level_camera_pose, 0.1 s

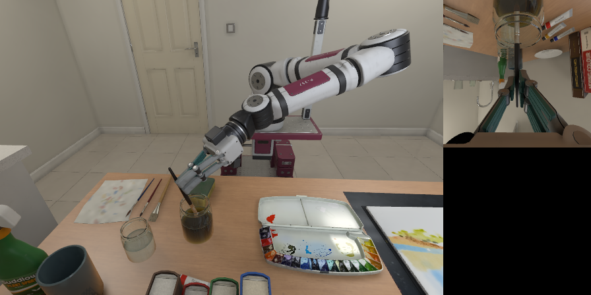R -95 299 390, -72 43 -54, 59 0 -81, 8. Camera 1218, -2 49 87, 100 4 0
R476575347428543446559500419008

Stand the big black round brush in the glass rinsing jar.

R477582348428544447559500419000
